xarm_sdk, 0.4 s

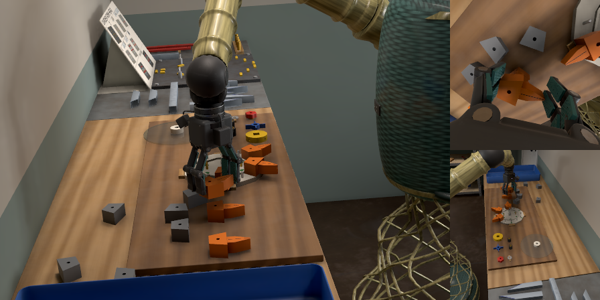R 613 308 94, 1 1 -100, -78 -62 -1, 80. Camera 558 1701 704, 2 -93 -36, -100 0 -6
arm.set_servo_cartesian([613.1, 308.0, 94.3, -179.2, 0.4, -51.6])
arm.set_gripper_position(607)

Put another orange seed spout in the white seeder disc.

arm.set_servo_cartesian([647.4, 197.5, 93.3, -179.5, -0.1, -4.3])
arm.set_gripper_position(535)
